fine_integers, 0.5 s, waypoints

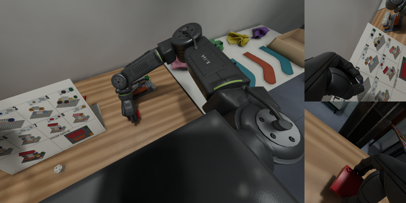R 349 -36 46, 0 -1 -100, -97 23 0, 43, tips 12 10 105, 20 65 105, 5 66 105, -8 35 49, -17 34 44. L 380 382 317, 0 0 -100, -83 56 0, 3, tips 13 -31 105, 20 -47 106, 5 -47 106, -8 -34 56, -18 -33 51. Base. Camera 113 -28 560, 45 -23 -86, -45 -90 0
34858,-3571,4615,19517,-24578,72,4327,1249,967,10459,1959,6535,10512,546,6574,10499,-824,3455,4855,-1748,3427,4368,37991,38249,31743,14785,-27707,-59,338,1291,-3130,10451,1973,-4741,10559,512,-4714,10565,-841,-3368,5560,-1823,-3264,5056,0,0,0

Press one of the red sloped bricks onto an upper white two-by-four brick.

37999,-5076,7359,12970,-28618,32,2866,1370,2027,10355,1898,5956,10467,537,6029,10400,-830,3512,4801,-1850,3525,4272,38011,38287,31734,14943,-27595,44,298,1297,-3108,10468,1969,-4742,10549,514,-4742,10557,-845,-3302,5552,-1809,-3264,5064,4,70,2
